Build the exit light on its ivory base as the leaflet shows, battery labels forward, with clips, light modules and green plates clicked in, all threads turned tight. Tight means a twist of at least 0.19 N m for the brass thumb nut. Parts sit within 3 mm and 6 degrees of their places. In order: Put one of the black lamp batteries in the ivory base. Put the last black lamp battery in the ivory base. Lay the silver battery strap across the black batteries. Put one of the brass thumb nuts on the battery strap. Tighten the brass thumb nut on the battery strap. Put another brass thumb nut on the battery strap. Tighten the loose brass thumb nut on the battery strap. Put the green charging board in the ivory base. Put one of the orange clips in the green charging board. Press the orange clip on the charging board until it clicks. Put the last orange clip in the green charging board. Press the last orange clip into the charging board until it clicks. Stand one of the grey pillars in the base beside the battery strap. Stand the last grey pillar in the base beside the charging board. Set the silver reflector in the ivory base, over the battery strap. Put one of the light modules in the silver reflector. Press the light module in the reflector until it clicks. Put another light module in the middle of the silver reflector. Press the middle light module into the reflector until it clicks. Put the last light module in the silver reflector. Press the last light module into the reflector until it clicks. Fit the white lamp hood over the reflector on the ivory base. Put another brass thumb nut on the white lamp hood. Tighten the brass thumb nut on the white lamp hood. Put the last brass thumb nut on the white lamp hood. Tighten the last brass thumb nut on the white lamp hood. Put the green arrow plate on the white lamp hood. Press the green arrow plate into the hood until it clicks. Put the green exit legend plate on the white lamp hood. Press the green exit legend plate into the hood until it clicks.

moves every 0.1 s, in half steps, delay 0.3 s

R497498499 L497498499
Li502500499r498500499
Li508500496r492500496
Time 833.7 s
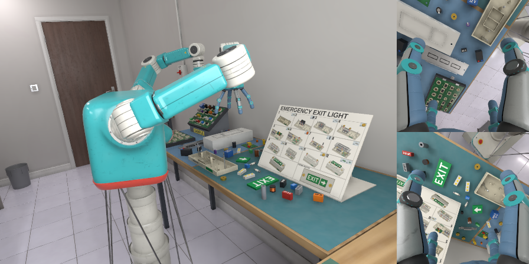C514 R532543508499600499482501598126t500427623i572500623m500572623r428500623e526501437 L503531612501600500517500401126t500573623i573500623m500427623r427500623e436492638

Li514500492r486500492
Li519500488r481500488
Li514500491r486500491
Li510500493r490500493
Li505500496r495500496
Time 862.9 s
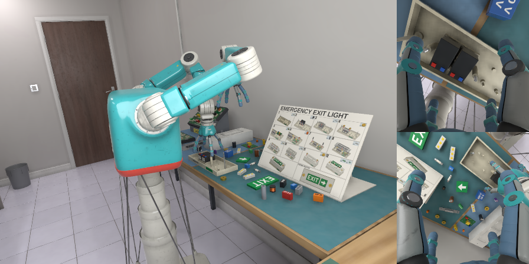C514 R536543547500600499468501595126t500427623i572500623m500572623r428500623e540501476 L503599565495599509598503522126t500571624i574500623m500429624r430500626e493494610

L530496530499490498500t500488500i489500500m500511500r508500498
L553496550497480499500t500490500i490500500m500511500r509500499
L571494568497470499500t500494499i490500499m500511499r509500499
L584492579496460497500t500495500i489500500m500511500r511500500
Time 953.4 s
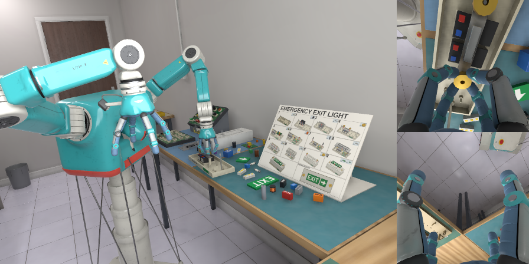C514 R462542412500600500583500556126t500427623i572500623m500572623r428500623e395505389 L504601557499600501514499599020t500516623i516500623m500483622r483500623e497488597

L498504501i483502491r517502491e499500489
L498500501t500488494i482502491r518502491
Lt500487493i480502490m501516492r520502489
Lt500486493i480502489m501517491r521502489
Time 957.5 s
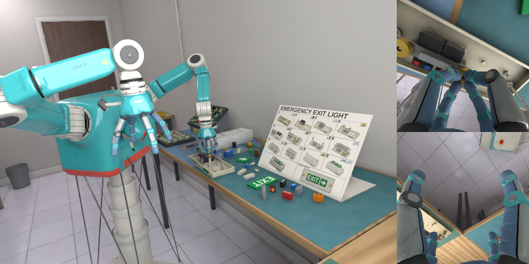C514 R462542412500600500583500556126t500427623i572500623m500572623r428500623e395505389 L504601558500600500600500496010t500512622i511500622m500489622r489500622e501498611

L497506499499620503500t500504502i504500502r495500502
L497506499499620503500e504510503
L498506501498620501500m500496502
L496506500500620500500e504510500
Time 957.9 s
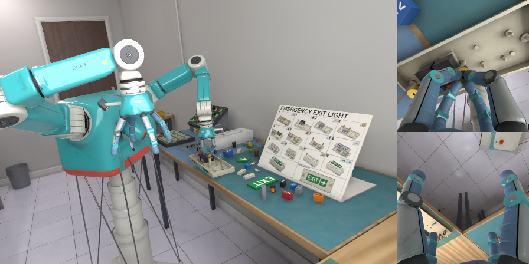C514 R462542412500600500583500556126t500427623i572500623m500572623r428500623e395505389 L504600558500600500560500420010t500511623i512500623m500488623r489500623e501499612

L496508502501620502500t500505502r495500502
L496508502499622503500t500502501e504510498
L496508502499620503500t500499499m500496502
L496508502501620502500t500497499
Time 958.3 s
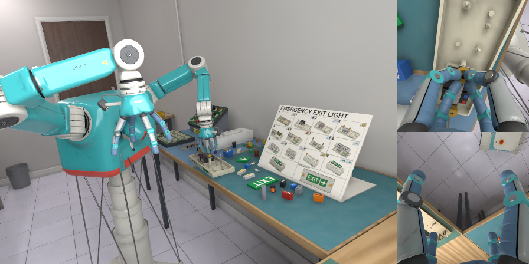C514 R462542412500600500583500556126t500427623i572500623m500572623r428500623e395505389 L504600557501600500476500403012t500513624i512500623m500488623r488500623e502500613

L496508502501620502500i504500502
L496508502501622502500r495500502e504508498
L496508502501622502500m500495502e504506498
L496508502501620502500e504508503
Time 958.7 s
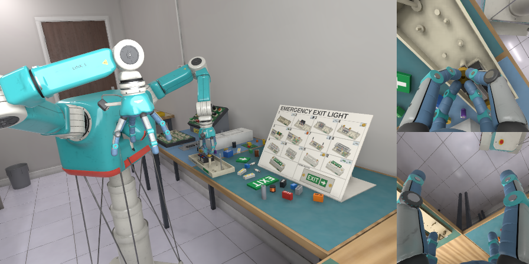C514 R462542412500600500583500556126t500427623i572500623m500572623r428500623e395505389 L504600557501600500409501458013t500514624i512500623m500488623r488500623e502502614

L496508502501618502500r495500502e504510498
L496508502501620502500e504510498
L499508503501614502500i505500502e504510503
L499508503501572502500e504510498
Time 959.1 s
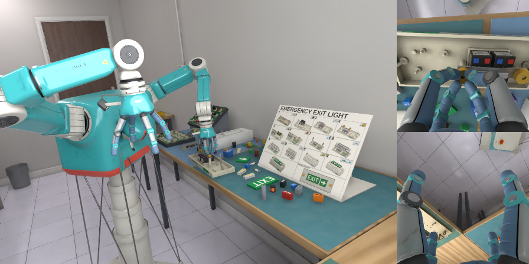C514 R462542412500600500583500556126t500427623i572500623m500572623r428500623e395504389 L504601557501600500410501544012t500513624i512500623m500488623r487500623e502502615

hold
L499508503501504502500
hold
hold
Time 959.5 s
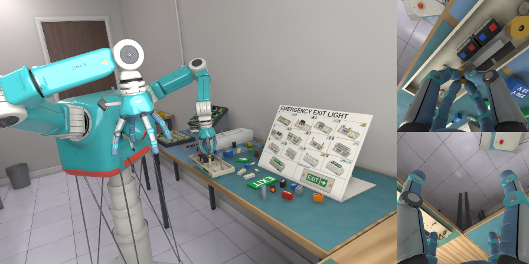C514 R462542412500600500583500556126t500427623i572500623m500572623r428500623e395505389 L504601557501600500465501594012t500513624i512500623m500487623r487500623e502503615

L499496503500450500500
L499486503500402500500e496488500
L500488500502382499500i501500500e497488495
L497494499502382499500i497500499m500502499r502500499e499492494
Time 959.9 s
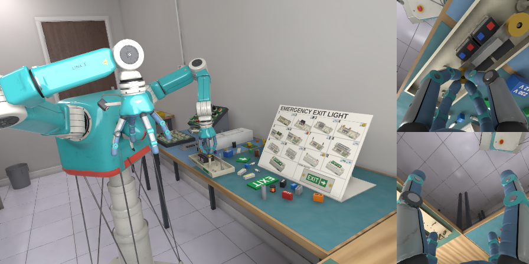C514 R462542412500600500583500556126t500427623i572500623m500572623r428500623e395505389 L504601557500600500466501594012t500513624i512500623m500487623r487500623e502503615

L498498501500382500500m500504499r504500499
L498498501500382500500e499494498
L498498501500382500500m500502499r502500499
L499496498499380498500r501500499e498490492
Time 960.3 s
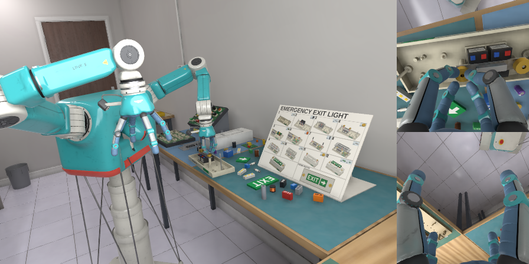C514 R462542412500600500583500556126t500427623i572500623m500572623r428500623e395505389 L504599557500600500409500541016t500513624i516500624m500484625r483500625e502501615

L500498500499380498500
L498498501500382500500
L498498501500382500500e498492492
L498496501502382499500
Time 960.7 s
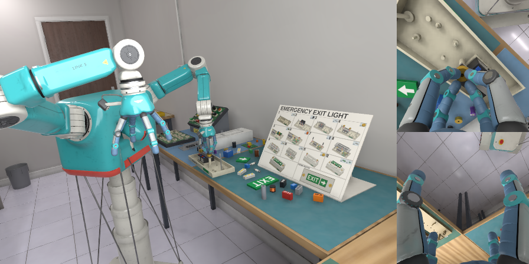C514 R462542412500600500583500556126t500427623i572500623m500572623r428500623e395504389 L504599557500600500411500454012t500513624i513500624m500487623r487500623e501500614

L498496501502380499500
L500498500500380500500e497490490
L500498500499382498500
L498498501502382499500
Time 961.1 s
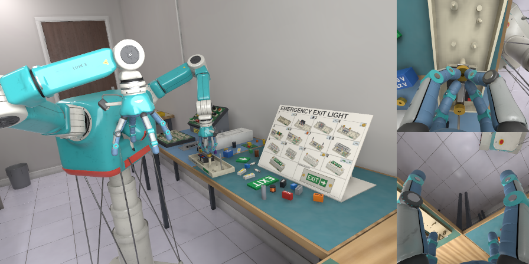C514 R462542412500600500583500556126t500427623i572500623m500572623r428500623e395504389 L503599557500600500479500402012t500513624i513500624m500487623r487500623e501498612

L498498501502380499500
L498498501500380500500e501502502
L500496500499380498500
L498498501502382499500
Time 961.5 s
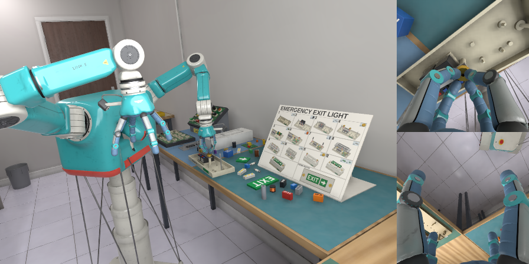C514 R462542412500600500583500556126t500427623i572500623m500572623r428500623e395505389 L504599557500600500563500422012t500513624i513500624m500487623r487500623e500496611

L497498499502382499500
L500498500500382500500
L500498500499382498500e503510510
L498500501501388497500
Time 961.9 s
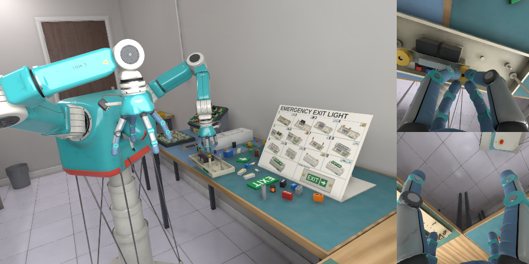C514 R462542412500600500583500556126t500427623i572500623m500572623r428500623e395505389 L504599558500600500600500501012t500513624i513500624m500487623r487500623e500496610

L498502501500420500500
L500500500500452500500
L498500501500468500500
L498500501500472500500
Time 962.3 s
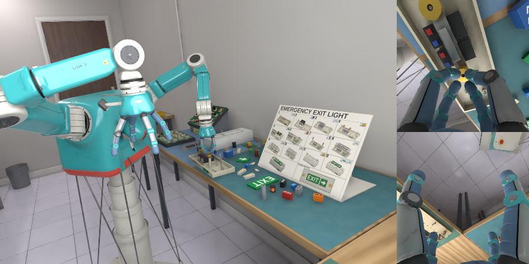C514 R462542412500600500583500556126t500427623i572500623m500572623r428500623e395505389 L504600558500600500558500582012t500513624i513500624m500487623r487500623e501497611

L498500501500472500500e499494489
L498500501500470500500e497486479
L495500498500472500500e491468460
L495502498501480502500e474436410
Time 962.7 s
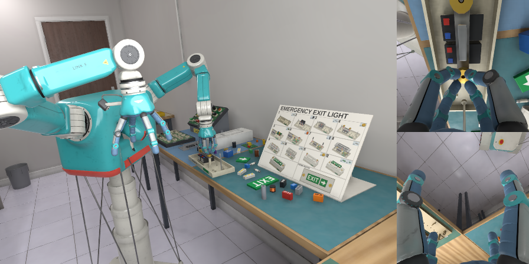C514 R462542412500600500583500556126t500427623i572500623m500572623r428500623e395505389 L504600557500600500538500593012t500513624i513500624m500487623r487500623e501497610

L501500502500526500500e478452428
L501504502499582498500e507514514
L499504503498612501500e529564577
L500504504500618500500t500500499e525568574
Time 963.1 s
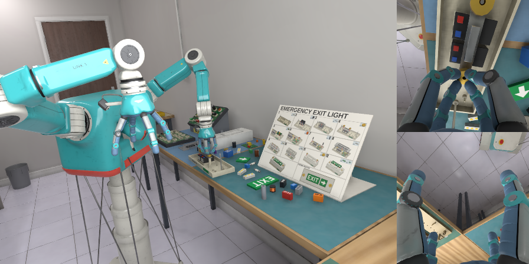C514 R462542412500600500583500556126t500427623i572500623m500572623r428500623e395505389 L503601557499600500519500598011t500513624i513500624m500488623r487500623e498489600

L501504502500620500500r500500501
L500502500501620502500m500501500
L498502501501620502500i499500499r498500502
L498504501500620500500e504510505
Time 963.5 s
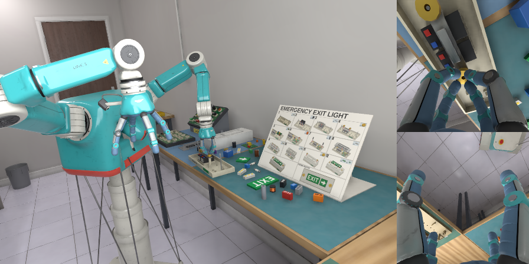C514 R462541412500600500583500556126t500427623i572500623m500572623r428500623e395504389 L504601557500600500579500561012t500512623i513500624m500487623r488500622e501496609

L498504501500618500500i498500499
L498504501500620500500r497500502
L498504501500620500500r496500502e503508505
L498504501501620502500i497500499m500502499
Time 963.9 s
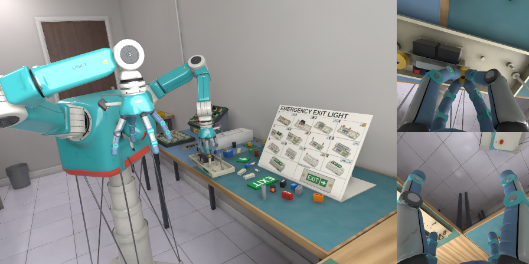C514 R462542412500600500583500556126t500427623i572500623m500572623r428500623e395504389 L504601557500600500597500476013t500513623i514500623m500487624r489500622e501499612

L498504501501620502500r495500502e503508501
L498504501498620501500r495500503
L498504501498618501500i496500499r494500503
L498504501501620502500e504506503
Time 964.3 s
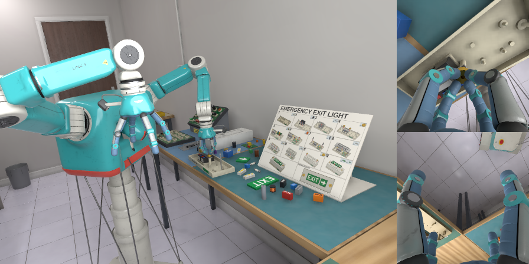C514 R462542412500600500583500556126t500427623i572500623m500572623r428500623e395505389 L504601557500600500532500405013t500513623i514500623m500487623r489500622e502501613

L498504501501620502500
L496504502500620500500r493500503e502506499
L496504502498620501500i496500499m500503499
L496504502501620502500
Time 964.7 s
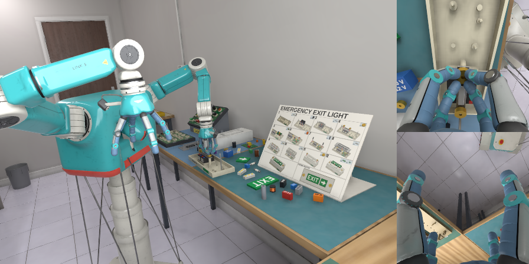C514 R462542412500600500583500556126t500427623i572500623m500572623r428500623e395505389 L504601557500600500447500415013t500513623i514500624m500487623r489500622e502502614

L496504502501620502500r493500504e504506498
L496504502501620502500i496500498
L497504504500620500500r493500504
L497504504500620500500e502508504
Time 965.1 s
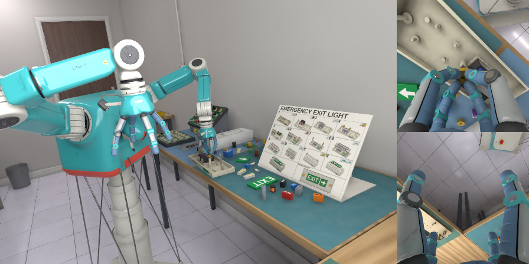C514 R462542412500600500583500556126t500427623i572500623m500572623r428500623e395505389 L504601557500600500403500477013t500513623i513500624m500487623r488500622e502503615

L497506504501620502500r492500503
L499506503501614502500m500504498e503508501
L499506503501574502500
L499504503
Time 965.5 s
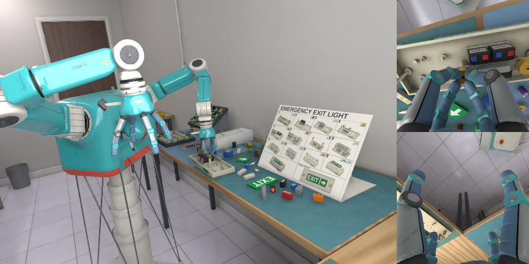C514 R462542412500600500583500556126t500427623i572500623m500572623r428500623e395504389 L504601557501600500421501562013t500513623i513500624m500486624r488500623e502504615

Li496500498r492500504
Lr491500504
L499504503500496500500
L499496503500456500500
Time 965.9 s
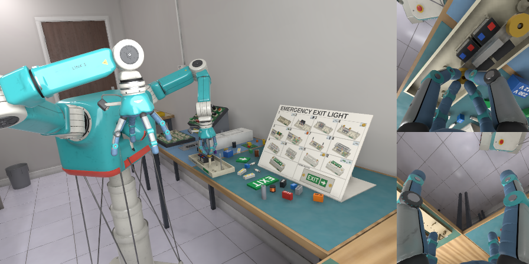C514 R462542412500600500583500556126t500427623i572500623m500572623r428500623e395505389 L504601557500600500466500594013t500513623i513500623m500487623r488500623e502504615

L500486504500410500500m500505498e495488503
L500488504500386500500i500500499m500502499e495486498
L498494501500380500500i502500501m500498501r503500499e498492496
L499498498500380500500i503500501r506500497
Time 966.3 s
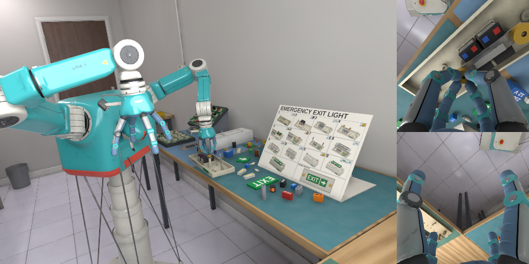C514 R462542412500600500583500556126t500427623i572500623m500572623r428500623e395505389 L504600558500600500437500578010t500513623i510500622m500490622r482500626e502503616

L500498500500382500500r507500497e500496496
L498498501500382500500r504500498
L498498501501382497500
L498498501501380497500e498492492
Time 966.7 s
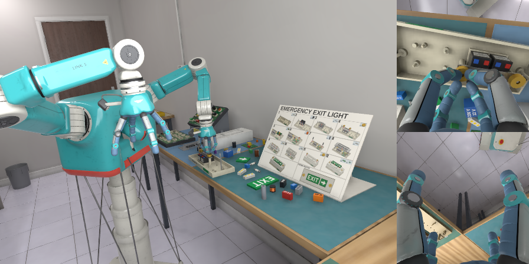C514 R462542412500600500583500556126t500427623i572500623m500572623r428500623e395505389 L504599557500600500401500510011t500513623i512500622m500488623r484500624e502502615

L500496500500380500500
L500496500500382500500e498492492
L498498501500382500500
L498498501500382500500
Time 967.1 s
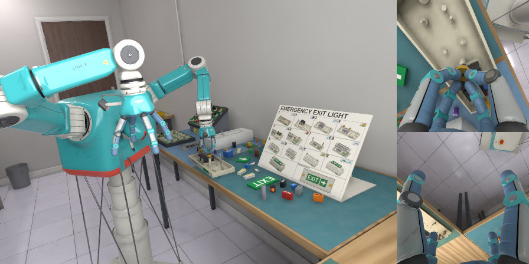C514 R462542412500600500583500556126t500427623i572500623m500572623r428500623e395505389 L504600558500600500429500429012t500513623i512500623m500488623r487500623e501501614

L498498501502382499500e498492492
L500498500502380499500
L498498501501380497500
L498498501499382498500e497488490
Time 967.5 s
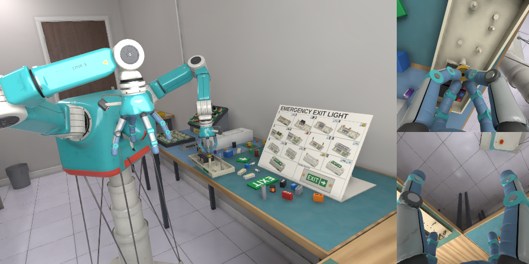C514 R462542412500600500583500556126t500427623i572500623m500572623r428500623e395504389 L504599558499600500510500401012t500513623i512500623m500488623r487500623e501499614

L498496501500382500500
L500496500502380499500
L500498500502382499500
L498498501500382500500e502508504
